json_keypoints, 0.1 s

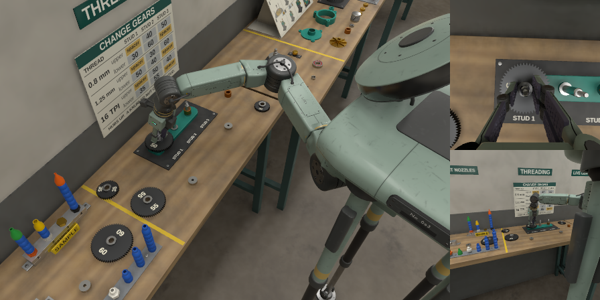R 793 216 64, 30 9 -95, 31 -95 1, 28. Base. Camera -24 648 1015, 48 -44 -76, -68 -73 0
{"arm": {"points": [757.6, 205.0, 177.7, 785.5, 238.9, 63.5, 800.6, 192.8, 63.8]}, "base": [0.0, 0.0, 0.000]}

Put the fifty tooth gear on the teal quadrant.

{"arm": {"points": [756.8, 204.8, 176.7, 786.5, 233.4, 62.5, 798.0, 198.3, 62.7]}, "base": [-0.2, 0.2, 0.000]}
